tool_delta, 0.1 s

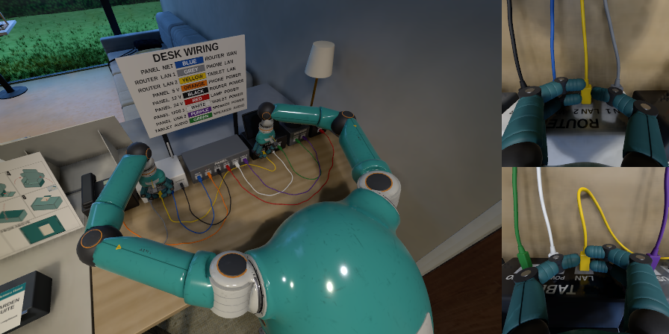R 55 717 764, 0 100 -1, -84 0 -54, 9, tips 0 -15 130, 12 8 131, -12 13 131. L -368 718 533, 0 100 1, -91 1 -41, 9, tips 0 16 129, 12 -8 131, -12 -12 131. Base. Camera 754, -1 72 69, 100 1 0

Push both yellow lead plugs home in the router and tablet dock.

R495500501500500500494t500505498i500499499m500495499 L496500502500500499497t500497499i500501499m500502499 B500500500
